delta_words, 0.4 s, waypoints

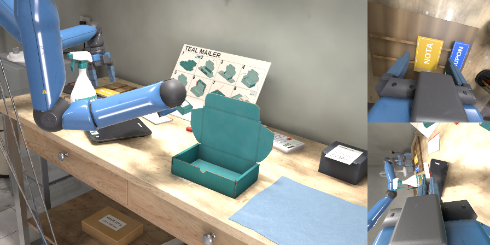R -70 426 1228, -25 43 86, 44 85 -30, 10. L -327 516 1740, 21 96 -17, -60 -1 -80, 93. Base. Camera 597, 2 37 93, 100 -5 0

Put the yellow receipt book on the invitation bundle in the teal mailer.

R right 0 tipaway 0 close 10 L right 3 down 43 B500500500
